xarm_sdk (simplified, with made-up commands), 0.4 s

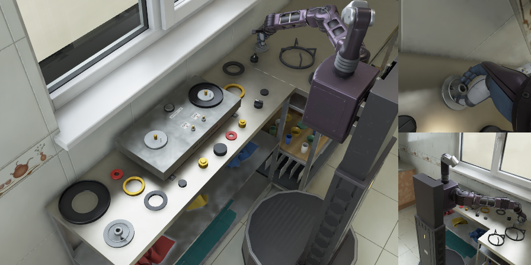R 586 -458 19, 0 0 -100, 69 -72 0, 32, tips 12 17 104, 20 61 105, 6 61 106, -8 34 56, -18 33 50. Base. Camera -221 1053 1232, 42 -53 -74, -79 -62 0
arm.set_servo_cartesian([586.5, -458.0, 18.6, -179.9, 0.1, 43.6])
arm.set_gripper_position(334)
arm.move_thumb(12.3, 16.9, 104.4)
arm.move_index(19.6, 61.0, 105.0)
arm.move_middle(5.5, 61.4, 105.5)
arm.move_ring(-8.1, 33.7, 56.1)
arm.move_little(-18.0, 32.6, 50.5)
base.move(0.0, 0.0, 0.0)

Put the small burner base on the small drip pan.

arm.set_servo_cartesian([586.6, -458.2, 18.0, -180.0, 0.0, 43.5])
arm.set_gripper_position(224)
arm.move_thumb(12.3, 22.2, 104.4)
arm.move_index(19.6, 57.0, 105.0)
arm.move_middle(5.5, 55.4, 105.5)
arm.move_ring(-8.1, 33.8, 56.1)
arm.move_little(-17.8, 33.4, 49.7)
